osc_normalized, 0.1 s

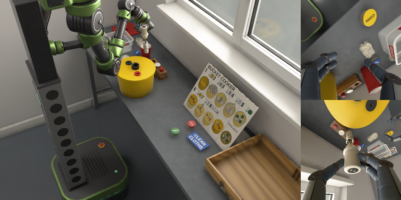R 518 96 1162, 30 33 -90, -77 63 -2, 26, tips 0 -21 144, 12 23 146, -12 22 146. L 359 279 917, 34 7 -94, 64 71 28, 65, tips 0 41 145, 12 -40 147, -12 -40 147. Base. Camera -252 -1405 2152, 35 65 -68, 88 -48 -1

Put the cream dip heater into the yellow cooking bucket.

[-0.111, -0.080, 0.029, -0.012, 0.015, 0.042, 0.81, 0.000, 0.000, 0.000, 0.000, 0.000, 0.000, 0.000, 0.000, 0.000, 0.000, 0.000, 0.000, 0.000, 0.000, 0.000, -0.03, 0.000, 0.000, 0.000, 0.000, 0.000, 0.000, 0.000, 0.000, 0.000, 0.000, 0.000, 0.000]
